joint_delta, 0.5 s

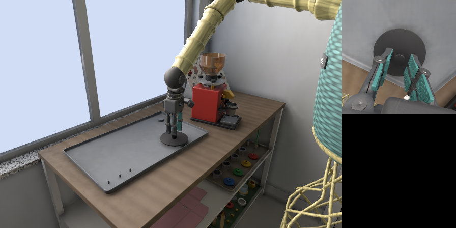R joints 104 35 38 108 -92 -45 74, 659 -195 844, 0 -1 -100, -8 -100 1, 35. Torso joints 790. Base. Camera 301 628 1327, 38 -83 -42, -91 -42 1

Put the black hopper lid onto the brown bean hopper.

R497501498499494505503500 B500500500
